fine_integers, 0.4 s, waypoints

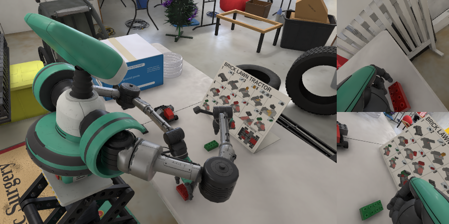R 586 -202 842, -1 -1 -100, 85 52 -1, 0, tips 21 44 80, 17 47 124, 7 44 74, -10 40 66, -22 39 60. L 303 -292 770, 0 0 -100, 14 99 0, 48, tips 15 -4 124, 15 -90 125, 6 -44 75, -9 -40 66, -21 -39 59. Base. Camera -144 -707 1629, 52 60 -62, 76 -65 1
58647,-20184,84158,-15313,-27425,176,0,2072,4415,8015,1734,4705,12428,663,4397,7438,-1032,3993,6632,-2216,3886,5998,30335,-29241,76964,-2171,-31323,3,4822,1501,-380,12405,1468,-9040,12525,650,-4363,7453,-943,-3992,6554,-2107,-3881,5935,0,0,0

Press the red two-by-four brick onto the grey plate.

58654,-20174,84159,-15313,-27426,177,7,2069,4425,7986,1724,4846,12464,665,4396,7429,-1035,3993,6622,-2203,3846,6024,30400,-29302,76033,-2164,-31337,17,2489,1501,-1322,12405,1470,-8092,12523,651,-4363,7463,-978,-3972,6502,-2131,-3922,5892,-7,1,1
